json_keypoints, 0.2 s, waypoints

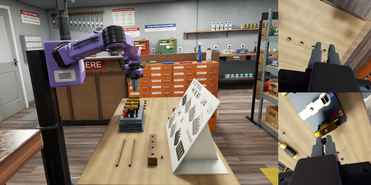R 433 -107 193, 1 0 -100, -80 61 -1, 9. L 434 183 196, 0 0 -100, 7 100 0, 17. Base. Camera 231 -1293 474, 18 95 -25, 98 -20 -5
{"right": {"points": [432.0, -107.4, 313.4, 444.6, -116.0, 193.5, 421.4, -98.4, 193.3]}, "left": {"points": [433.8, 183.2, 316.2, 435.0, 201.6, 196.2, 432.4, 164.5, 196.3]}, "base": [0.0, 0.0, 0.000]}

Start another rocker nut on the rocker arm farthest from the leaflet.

{"right": {"points": [423.6, -108.5, 309.1, 432.1, -113.7, 189.1, 414.9, -103.5, 189.1]}, "left": {"points": [434.3, 183.3, 316.1, 435.5, 201.7, 196.1, 432.9, 164.7, 196.1]}}
